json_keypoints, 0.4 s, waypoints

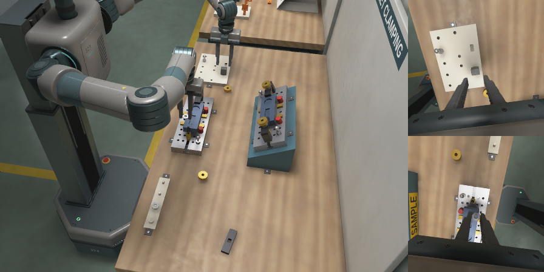R 479 -73 978, -1 -1 -100, -100 0 1, 24. L 571 345 946, 0 -1 -100, 100 0 0, 46. Base. Camera 720 -1077 1936, -11 68 -72, 98 17 1
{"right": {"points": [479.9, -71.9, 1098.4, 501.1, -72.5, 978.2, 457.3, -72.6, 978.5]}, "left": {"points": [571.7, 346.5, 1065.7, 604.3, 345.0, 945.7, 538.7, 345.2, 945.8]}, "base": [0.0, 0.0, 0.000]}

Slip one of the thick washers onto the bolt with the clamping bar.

{"right": {"points": [492.5, 80.7, 1105.0, 502.2, 81.0, 985.0, 482.2, 80.9, 985.0]}, "left": {"points": [572.9, 363.4, 1048.7, 605.7, 362.4, 928.7, 540.0, 362.6, 928.7]}, "base": [-0.1, 0.1, 0.000]}
